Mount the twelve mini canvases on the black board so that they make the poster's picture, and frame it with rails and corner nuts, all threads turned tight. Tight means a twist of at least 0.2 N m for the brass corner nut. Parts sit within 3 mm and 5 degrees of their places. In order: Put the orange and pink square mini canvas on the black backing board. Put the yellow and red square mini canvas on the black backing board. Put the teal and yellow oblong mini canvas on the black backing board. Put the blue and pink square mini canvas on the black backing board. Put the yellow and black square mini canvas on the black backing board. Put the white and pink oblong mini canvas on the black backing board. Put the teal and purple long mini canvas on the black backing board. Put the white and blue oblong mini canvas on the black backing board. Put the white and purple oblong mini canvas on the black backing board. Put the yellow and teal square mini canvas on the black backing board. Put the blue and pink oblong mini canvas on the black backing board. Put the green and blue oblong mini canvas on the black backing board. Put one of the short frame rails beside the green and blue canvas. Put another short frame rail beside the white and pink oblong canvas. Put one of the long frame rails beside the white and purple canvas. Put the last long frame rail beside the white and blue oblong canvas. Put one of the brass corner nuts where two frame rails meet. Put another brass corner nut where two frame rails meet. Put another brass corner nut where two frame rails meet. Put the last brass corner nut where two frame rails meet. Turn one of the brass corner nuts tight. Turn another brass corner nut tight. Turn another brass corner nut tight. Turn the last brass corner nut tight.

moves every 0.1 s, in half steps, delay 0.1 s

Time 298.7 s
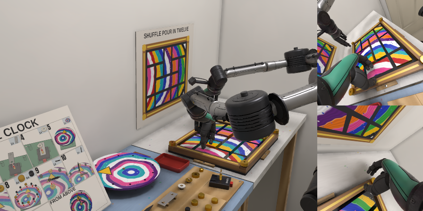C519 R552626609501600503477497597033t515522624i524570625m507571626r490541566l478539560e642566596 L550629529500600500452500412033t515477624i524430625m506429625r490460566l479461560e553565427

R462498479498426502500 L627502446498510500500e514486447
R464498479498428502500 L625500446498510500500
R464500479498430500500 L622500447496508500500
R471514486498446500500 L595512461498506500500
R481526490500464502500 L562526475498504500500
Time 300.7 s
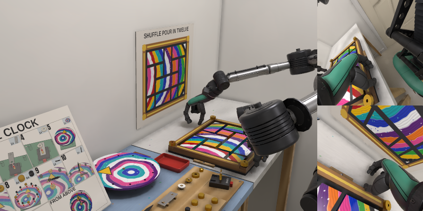C519 R541633603500600501417500556032t515524624i524570625m507571626r490541566l478539560e645568597 L586636514500600499444499417033t515477624i524430625m506429625r490460566l479461560e557567416

R506500496 L492500505
L494498504
Rt499495501
Rt499494502
Rt499493502
Rt499492502
R504500496t499491501
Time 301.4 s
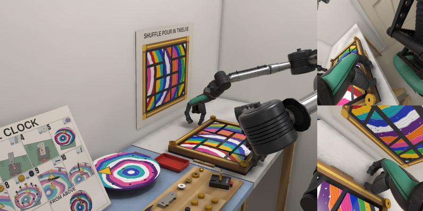C519 R542633602500600501417500556029t515527624i524570625m507571626r490541566l478539560e646568598 L585636515500600499443499418033t515477624i524430625m507429625r490460566l479461560e557567417

Rt499490501
R504502496500500500500t499489501
Rt499487501
hold
Rt498486500 Lm498500500
Rt498485500
R498498500t498484501 L502498498
R494496504t498483501 L506496494
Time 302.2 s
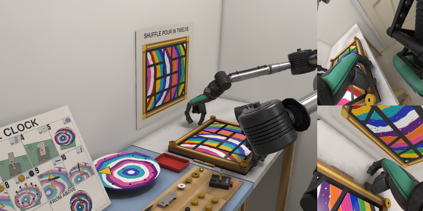C519 R542633602500600501418499557029t516527623i524570625m507571626r490541566l478539560e646568598 L586636515500600499443499418033t515477624i524430625m506429625r490460566l479461560e557567417

Rt498483501
Lm500500499
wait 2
Rt498489501
L502498498
L504498498
Rt498490501 L504498498m501501501
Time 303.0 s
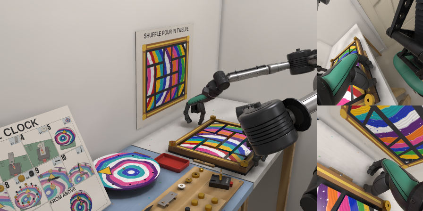C519 R540633603500600501418499557034t515521624i524570625m507571626r490541566l478539560e645568597 L586636514500600499444499417033t515477624i524430625m505429625r490460566l479461560e557567416

Lm501500501
hold
hold
R504468498500496500500t498489500i500502500m500501499e505480510 L498468500500498500500t500501500i500498500m500499500
R508440501500490500500m500501500 L492438501500490500500
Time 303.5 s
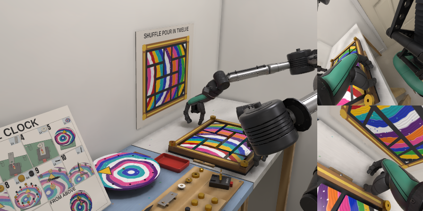C519 R541632603500600501417499556037t514519625i524571625m507571625r490541566l478539560e645567598 L586634514500600499444499417033t515477624i524429625m506429626r490460566l479461560e557566416

R519438510500466502500 L473438510500466502500
R533462517500442500500t501506499 L452460520500440500500t500501500
R540482525500428500500t502509500 L438482527500424500500
R538492525500426502500t502509500 L431494531500420500500
R540498527500424502500t501505500 L431500531502420500500e497510512
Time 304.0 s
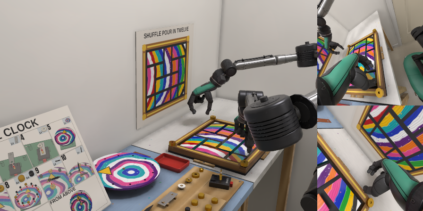C519 R549622607499600501401499512038t515519625i524572625m507572625r490541566l478539560e657562605 L574624519500600499491499400035t515478624i524428625m506428626r490460566l479461560e558563413

R540498527500424502500 L432500529502420500500
R540498527498424502500 L434500527502420502500
R540500523498424502500 L434500529500420502500
R538500521498424504500 L432500529500420502500
R536502521498428502500 L432500529500420502500
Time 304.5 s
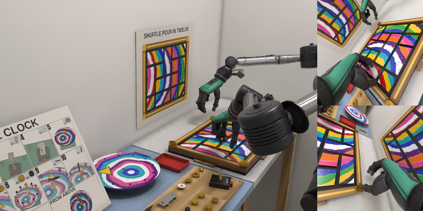C519 R559622613497600500415498447036t515521624i524572625m507572625r490541566l478539560e658565605 L557624526501600500557500418035t515478624i524428625m506428626r490460566l479461560e556570422

R529514516498444500500 L432500529500420502500e490530571
R519522510498462500500 L434500529500420502500e492528582
R510520505 L434500529500420504500e495526588
R504508502500494500500 L434500529498420504500e501524592
L434500529498420502500e506518599
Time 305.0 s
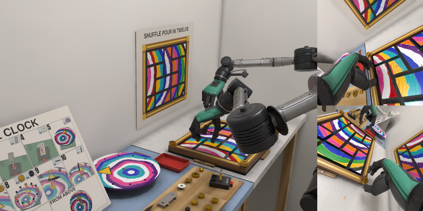C519 R563626615497600498434496425036t515521624i524572625m507572625r490541566l478539560e652566602 L539624534499600501597501475035t515478624i524428625m506428626r490460566l479461560e555577441

R500502500 L434500529498420502500e510512601
L434500529500420502500e516506606
L433500531500420502500e519498610
L433500531498420502500e525486614
L438502527498424502500
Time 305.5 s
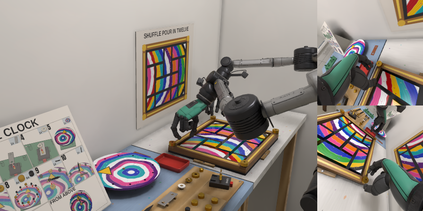C519 R563626615497600498435497424036t515521624i524572625m507572625r490541566l478539560e652566601 L522624541499600500590501544035t515478624i524428625m506428626r490460566l479461560e559577468

L452512520498440502500
L469522514498460502500
L485518507500480502500
L496508502
L500502498
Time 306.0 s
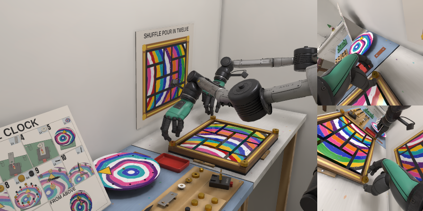C519 R563626615497600498435497425036t515521624i524572625m507572625r490541566l478539560e652566602 L515628544498600499571502570035t515478624i524428625m506428626r490460566l479461560e565573483

hold
hold
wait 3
L500502500
hold
hold
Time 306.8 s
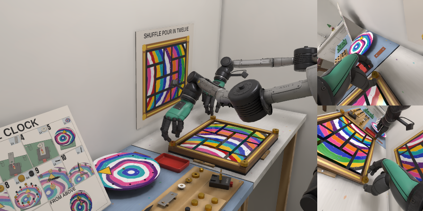C519 R563626615497600498435497424036t515521624i524572625m507572625r490541566l478539560e652566602 L515628544498600499571502570035t515478624i524428625m506428626r490460566l479461560e565574483

hold
R502502498 L500502500
R502506498500500498500 L500506500
R502512498 L500512500
R500514500 L500516500
R500518500 L500518500
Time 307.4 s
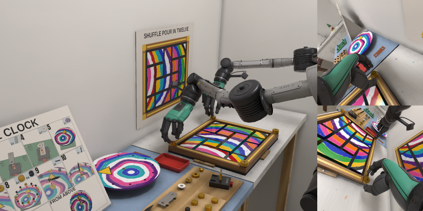C519 R563628615498600498435497424036t515521624i524572625m507572625r490541566l478539560e651567601 L515631544498600499571502570035t515478624i524428625m506428626r490460566l479461560e566574484

R500516500 L500516502
R500510500 L500510500
R500504500
L500500500500500500500
L500500500
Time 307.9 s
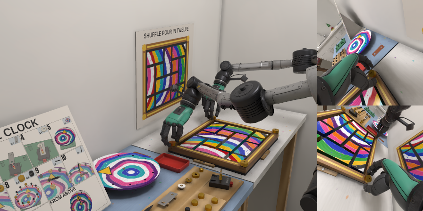C519 R563631615498600498434497424036t515521624i524572625m507572625r490541566l478539560e650568600 L515633544498600499571502570035t515478624i524428625m506428626r490460566l479461560e567575484

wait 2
Rt500505500i500496501m500495500 Lt500495500i500505500m500505500
R500500500 L500500498
Ri500496500m500494500 Li500505500m500506500
Rt500504500i500493500m500494500 Lt500496500i500505500m500506500
Rt500504500i500493500m500494500 Lt500496500i500505500m500506500
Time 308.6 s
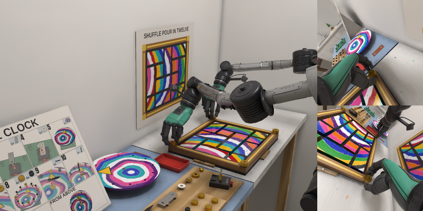C519 R563631615498600498435497424026t515526624i524568626m507567626r490541566l478539560e650568600 L515633544498600499572502570026t515474624i524433625m506434626r490460566l479461560e567575484

Rt500504500m500499500 Lt500496500i500505500m500506500
R500500500t500505500i500493499 L502500500t500496500i500505500m500500499
Rt500501500i500498499m500497499 Lt500501500
Rt501511497i499493498m499491497r500500499l501500499 Lt501489497i499505498m500507497r500500499l500500499
R500500500500502500500t502519493i498490496m499487495r500500497l501500497 L500500500500504500500t502480493i498510496m499513495r500500497l500500497
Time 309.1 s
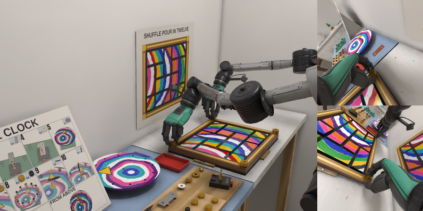C519 R563631615498600498435497424019t515529625i524562626m507565626r490541566l478539560e650568600 L515633544498600499571502570020t515472625i525437626m506436625r490460566l479461560e566575484

R500500500500520500500t502520493i498489496e527496514 L500500500500522500500t502477492i497511496m499514495l501500497
R502500500500540502500t502521492i498489496m500488495r500500497 L500500500500540500500t502480494i498510497m499511496r500500497
R502498500500552502500t501523492i498488496m500488495r500500497l501500497 L502498498500552500500r500500497l501499497
R502498500500556500500t502525490i498487495m499486494 L502500498500554500500t501481494
R502500500500556500500t503528489i497486495m499484493r500500497 L500500498500554500500r500500497e475502438
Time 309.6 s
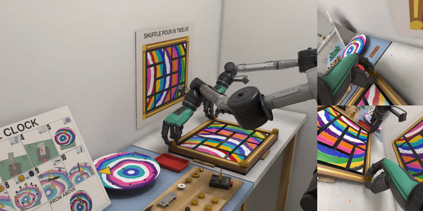C519 R563631615497600499416497445016t515531624i524560625m507563625r490541561l479539556e661568605 L515633544498600499588502547016t517469624i524438625m505439625r490460562l479460555e562578473

R502500500500552500500i497486495r500501497l500500498 L500500498500550500500t499481494r500500497l500500498
R500498500500532502500l500500498 L500500498500532500500t499478492i497511496m500511495l500500498
Rr500501497 Lt499475490i497513495m500512494r500499497l500500498
R502498502500504500500l500501498 Lt499473489i497514495m500514494l500499498
Lt498476491i498513495m500512495
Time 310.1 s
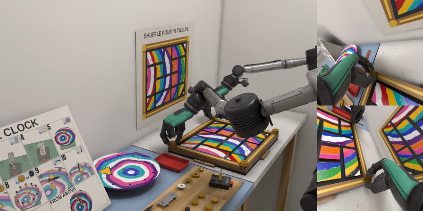C519 R563631615496600500404497472016t515531624i524560625m507563626r490541558l479539553e667566606 L515633544498600500598503520016t517469624i524438625m505439625r491459558l479460552e559578465

R502500502500500500500 Lt497482493i498510496m501509496r499499499
Rr499501499l500501499 Lt497480493i498511496m501510496l500499499
Lt498477491i498512496m500512495r499499499
R502498500500504500500 L500500498500504500500t498473489i497514495m500513494r500499499
R502500500500522498500 L500500498500522500500i497514495
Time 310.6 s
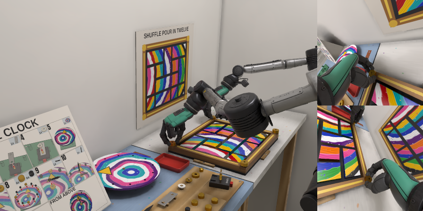C519 R563631615496600500404496472016t515531624i524560625m507563626r490542556l478541551e667566607 L515633544498600500598502520016t517470624i524439625m506439625r490458556l478458551e559578465

R500500500500538498500 L500500498500538500500r500499500
R502498500500530500500 L500498498502532500500
Re506488504
hold
Rt506528489r500501500l500501500
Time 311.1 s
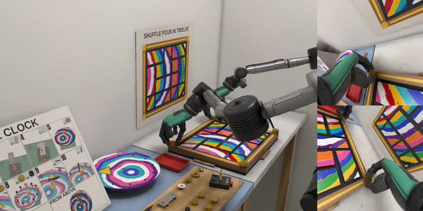C519 R563631615497600500400497491016t514531624i524560625m507564626r490542556l478541551e669564608 L514633544498600501600502501016t516470624i524438625m506439625r490457556l478458551e557578459

R502498502500504500500 L500500498500504500500
R502500500500522500500 L500500498500522500500
R500500500502538500500 L500500498500538500500
R500498500502532500500 L500498498500532500500
hold
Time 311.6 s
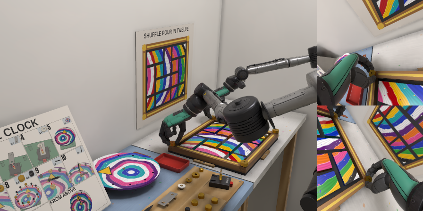C519 R563631615496600501400496508016t514531624i524560625m507564626r490543556l478542551e670563608 L514633544497600501599503484016t516469624i524438625m507438625r490457556l478458551e556577455

hold
hold
R502500500500522498500 L500500498500522500500e492490479
R502500500500540498500 L500500498500540500500t497473489
R502500500500534500500 L500498498500532500500
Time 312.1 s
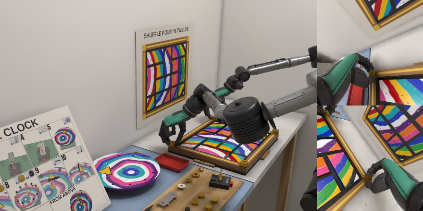C519 R563631615497600502402497520016t514531624i524560625m507564626r490543556l478542551e670563608 L514633544497600501596503473016t517469624i524438625m507439625r490457556l478458551e555576451

Rt507528488m498482492 L500498498500514498500
hold
hold
R502500500500522498500t509528489 L500500498500522500500
R500498500500540498500 L500500498500540500500
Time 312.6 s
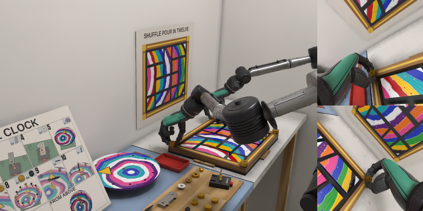C519 R563631615497600502405496531015t513532624i524560625m506564626r490543556l478542551e670564608 L514633544498600501593502463016t516469624i524438625m507438625r490457556l478458551e554575449

R500498500500532500500 L500500498502534500500
R500500500500514500500
Lt496474489
Rt510528489i497486495
R502498500500504500500 L500500500500504500500
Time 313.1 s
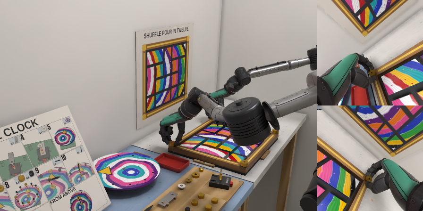C519 R563631615497600503412496547015t513532624i524560625m506564626r490543556l478542551e669565607 L514633544498600502584503446016t516469624i524438625m507439625r490457556l478458551e554575446

R500498500500522500500 L500500500498522500500
R500498500500538500500 L500500498498540500500
R500498500500532500500t511528488i496485494 L500498498500532500500
hold
hold
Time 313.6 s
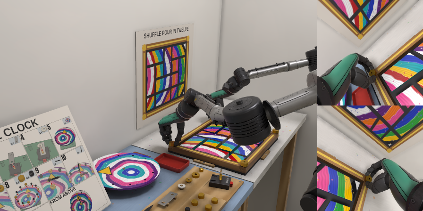C519 R563631615497600503422496563014t513532624i525559625m506564626r490543556l478542551e667567606 L514633544498600502573502432016t517469624i524437625m507439625r490457556l478458551e554574444

L502500500500502500500
R500498502500506500500 L500500500500506500500t495474490m499513495
R500498500500524500500t513528488e484498497 L502500500500524500500
R500498500500538500500 L500500500500540500500
R500500500500532500500 L500500498500532498500
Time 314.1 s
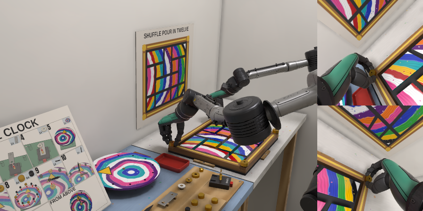C519 R562631615497600503429496570014t513532624i526559625m506564626r490543556l478542551e665567606 L514633544498600502566503425016t517469624i524437625m506439625r490457556l478458551e553572443

Lt494473489
L502500500500504500500
R502498502t514529488i495485494
hold
R502500502502506498500 L502500500500506500500t492474489m500512495
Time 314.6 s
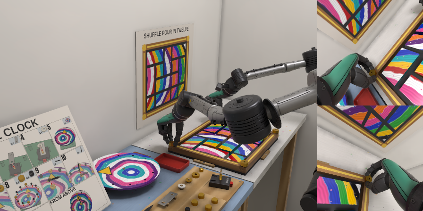C519 R562631615497600503436496577015t513532624i525559625m506564626r490543556l478542551e664568605 L514633544499600502558503419016t517469624i524437625m506439625r490457556l478458551e553572442

R502500502500524498500 L502500498498524500500
R502500502500540500500 L502500500498540500500
R502500502500532500500t515529487 L502500500500534498500
Rt504525489i497485494m499479490 Lt501479492i498518493
Rt492511495i498488495m500484493 Lt513486495i498517494m500511494
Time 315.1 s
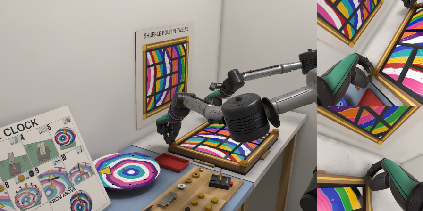C519 R561631616498600504452495588000t528549618i523556624m506559625r490543556l478542551e659569603 L513633544500600502541502409000t505452617i524439625m506444624r490457556l478458551e552571443

Lt512490497
Rt493509496m500489495 L511500493500500500500t511491497i497513495
Rt492501500i499494497m499494497r500499502l500499501 Lt508499501i497508497m499506497r500501502l500501501
Rt492485505i500506500m500505500r501496504l501498505 Lt505514505i499498499m499495499r500503504l501502505
Rt490474507i501512501m501513501r500498508l501497506 Lt503525507i500490500m500487501r500502508l500501506
